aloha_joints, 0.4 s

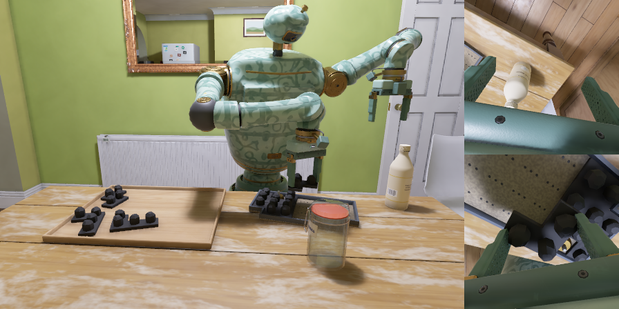R joints 91 17 -83 101 -145 117 27, 494 -26 751, 0 -1 -100, 27 -96 1, 82. L joints 3 120 25 133 143 -90 77, 404 304 916, 0 0 -100, 0 100 0, 110. Torso joints 153. Base. Camera 1243 -393 1040, -95 19 -25, 20 98 0
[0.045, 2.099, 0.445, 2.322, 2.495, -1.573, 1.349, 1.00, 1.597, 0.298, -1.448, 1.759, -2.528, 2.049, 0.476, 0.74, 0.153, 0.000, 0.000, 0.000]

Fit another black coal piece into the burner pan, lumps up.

[0.046, 2.098, 0.445, 2.322, 2.496, -1.574, 1.349, 1.00, 1.598, 0.214, -1.504, 1.693, -2.507, 1.969, 0.567, 0.66, 0.153, 0.000, 0.000, 0.000]
